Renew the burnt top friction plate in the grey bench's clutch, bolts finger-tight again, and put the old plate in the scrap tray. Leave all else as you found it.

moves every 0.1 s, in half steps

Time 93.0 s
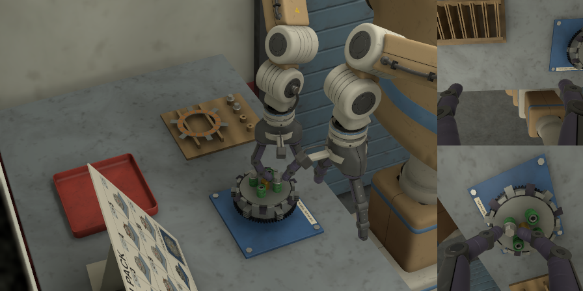C539 R523749527500600500401500512018t500482646i500517647e522644571 L545718473500600500461500592126t500575646i500426647e586634440

R502498504500614500500
R500498504500616502500
R500496502500618502500
R502496502500618500500
R502498502500618500500
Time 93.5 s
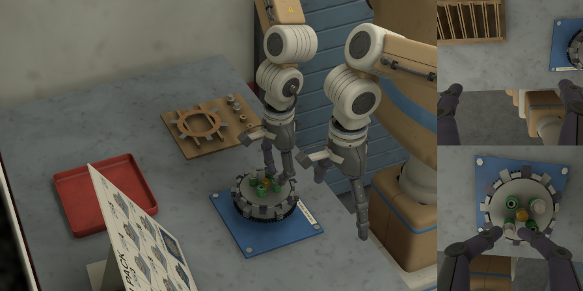C539 R523749527500600500467500594019t500482646i500517647e517650574 L545718473500600500461500592126t500575646i500426647e586634440

R502498502500616500500
R502498502502616500500
R502498502502616500500e492520500
R502498502500618500500
R502498502500618502500
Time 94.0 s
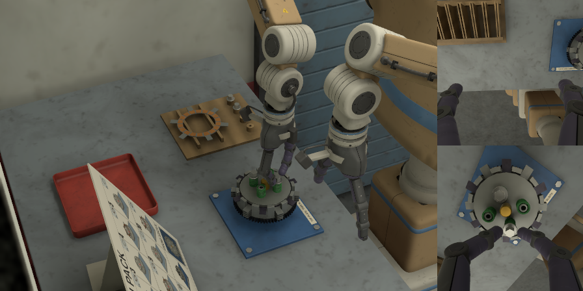C539 R523749527500600500571500571019t500482646i500517647e514656576 L545718473500600500461500592126t500575646i500426647e586634440

R502498502502616500500e496518498
R502498502500618500500e500504498
R502498502500618500500e500504498
R502498502500616500500e502498498
R502498502500616500500
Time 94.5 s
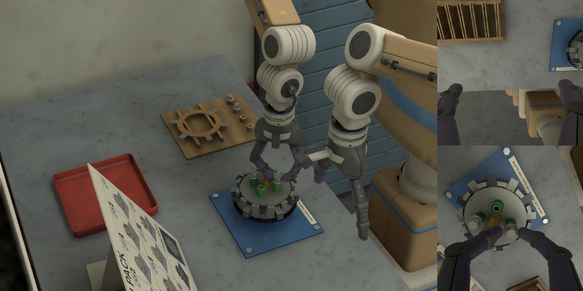C539 R522749527500600500595500469019t500482646i500517647e513658575 L545718473500600500461500592126t500575646i500426647e586634440

R502496502500620500500e502498498
R502498502500618500500
R502498502500616500500e502502496
R502498502500618500500e500500500
R502496502500616500500t500506500i500495500e502496498
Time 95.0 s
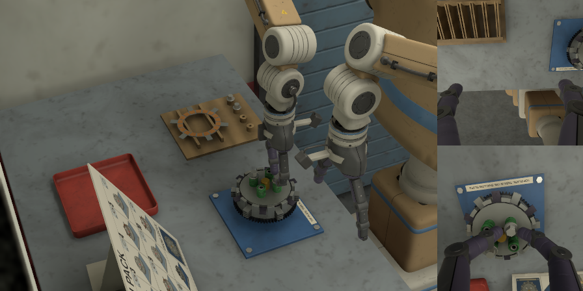C539 R522749527499600500523500403019t500482646i500517647e513658575 L545718473500600500461500592126t500575646i500426647e586634440

R502498504500616500500
R500500504500606500500t500506500i500495500
R500500502500564500500t500506500i500498500e498510500
R502498502500524500500t500503498i500496498
Rt500509496i500487495
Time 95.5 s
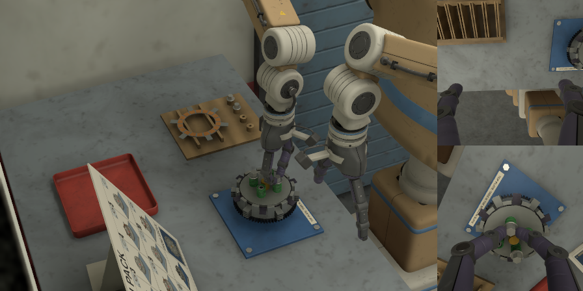C539 R523749527500600500442500419009t500488647i500514647e513660575 L545718473500600500461500592126t500575646i500426647e586634440

Rt500514492i500478489
R502498502500490500500t500516492i500476488
R502496502500450500500
R502496502500406500500
R502496502500388500500i500476488
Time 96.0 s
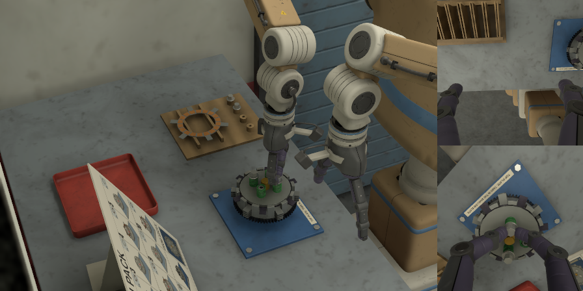C539 R522749527500600500476500403007t500489646i500513646e513658575 L545718473500600500461500592126t500575646i500426647e586634440

R502496502500384500500e510476496
R502496504500384500500
R504496504500382500500
R504496504500382500500e514476493
R502496504500380500500
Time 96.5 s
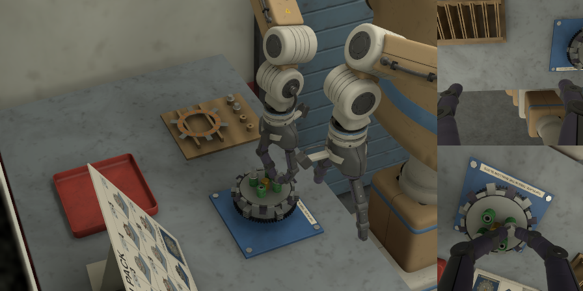C539 R522749527500600499569500428007t500489646i500513646e516652574 L545718473500600500461500592126t500575646i500426647e586634440

R502496506500382500500
R502496506500382500500
R502496506500382500500e519476487
R502496506500382502500
R502496506500382502500
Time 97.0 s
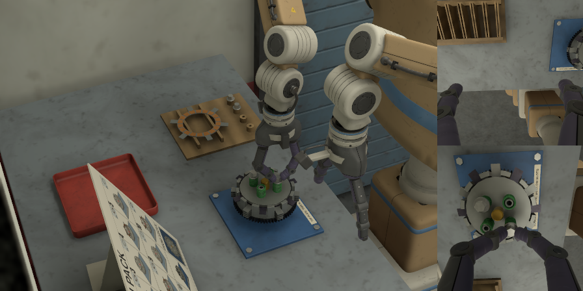C539 R523749526500600499591500541007t500489646i500512646e520646572 L545718473500600500461500592126t500575646i500426647e586634440

R500496506500380502500e510492494
R500496506500382500500
R500496506500384500500e500500500
R498496506500384502500e496504502
R498496506498382500500
